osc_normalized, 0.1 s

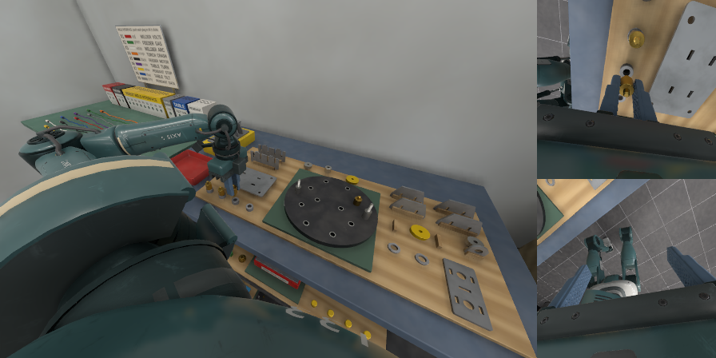R 303 -180 344, 0 0 -100, 0 -100 0, 110. L 265 434 72, -1 -1 -100, 94 35 -1, 19. Base. Head 49 40. Camera 85 64 442, 50 58 -64, 76 -65 0

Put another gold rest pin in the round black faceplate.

[0.000, 0.000, 0.000, 0.000, 0.000, 0.000, -1.00, 0.020, -0.034, 0.004, 0.000, 0.000, 0.000, 0.82, 0.000, 0.000, 0.000, 0.000, 0.000]
